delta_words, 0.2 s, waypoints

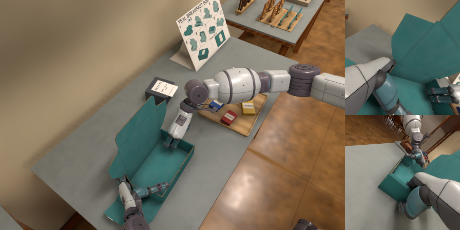R 20 917 574, -16 98 7, -53 -2 -85, 8, tips 23 52 148, 30 80 153, 6 81 154. L -96 897 395, 53 41 74, 85 -26 -45, 119, tips 29 37 138, 30 -150 140, 7 -151 140. Base. Camera 942, 1 79 62, 100 -1 0

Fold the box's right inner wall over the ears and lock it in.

R left 1 down 1 away 6 tipaway 1 cw 1 tipright 1 close 8t500504499i499489497m500493498 L right 1 down 9 away 1 tipaway 1 cw 1 tipleft 2t477493501i500500500m497499500 B500500500
